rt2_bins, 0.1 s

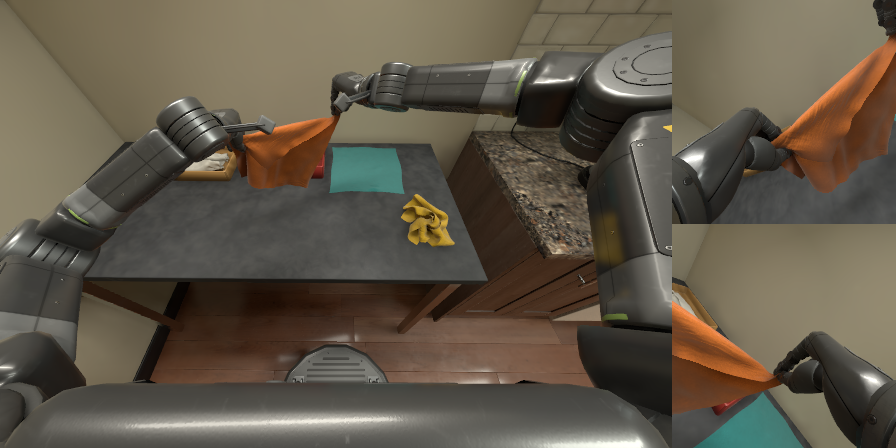R 681 0 292, 43 26 -86, 74 45 50, 0, tips 12 45 124, 21 47 125, 8 53 127, -13 47 122, -28 49 109. L 552 232 267, 37 8 -93, -91 -19 -37, 0, tips 14 -45 123, 22 -52 126, 4 -46 125, -13 -47 122, -28 -49 109. Base. Head 0 53. Camera 69 1 593, 60 0 -80, 0 -100 0

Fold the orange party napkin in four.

0 128 128 126 128 128 128 254 128 128 128 128 128 128 128 128 128 128 128 128 128 128 128 128 128 127 128 127 128 255 128 128 128 128 128 128 128 128 128 128 128 128 128 128 128 128 128 128 128 128
